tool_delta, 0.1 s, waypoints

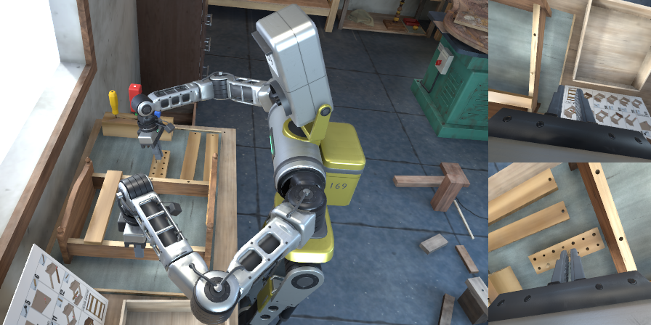R -191 1044 1165, 23 97 -4, -18 0 -98, 6. L -160 904 658, 0 100 0, 0 0 -100, 22. Base. Camera 1166, 7 67 74, 99 -11 0

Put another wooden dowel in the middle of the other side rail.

R512570474493501528494 L500500500500500500500 B499500500
